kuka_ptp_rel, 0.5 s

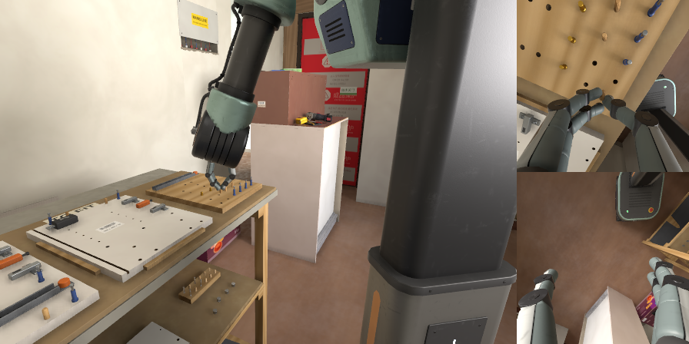R joints -16 87 130 78 -80 -50, 351 -380 279, 0 0 -100, 0 100 0, 126, tips 0 -75 146, 12 74 147, -12 74 147. L joints -4 20 104 17 -94 78, 416 345 86, 9 6 -99, -27 -96 -8, 0, tips 0 8 146, 12 -9 147, -12 -5 145. Torso joints 900. Base. Camera -464 361 393, 95 -15 -29, -16 -99 0

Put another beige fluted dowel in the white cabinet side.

R: PTP_REL {A1 0.34, A2 -0.73, A3 -0.15, A4 -0.26, A5 -0.69, A6 -0.29}
L: PTP_REL {A1 -22.27, A2 22.00, A3 11.57, A4 14.57, A5 13.74, A6 28.85}
L: GRIP(0.4)
